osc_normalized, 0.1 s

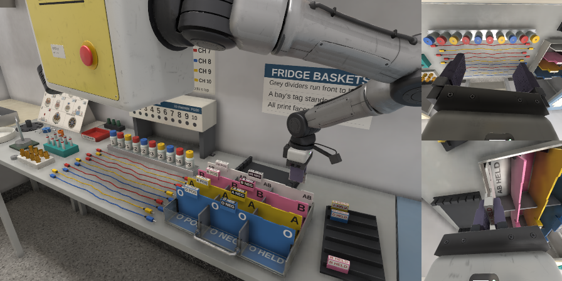R 387 -289 152, 0 0 -100, -100 -9 0, 12. L 393 369 310, 6 -6 -100, -6 -100 5, 94. Base. Camera -354 -528 609, 72 56 -41, 61 -79 -1

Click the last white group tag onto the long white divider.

[0.000, 0.006, -0.041, 0.000, 0.000, 0.000, 1.00, 0.000, 0.000, 0.000, 0.000, 0.000, 0.000, -1.00, 0.000, 0.000, 0.000]
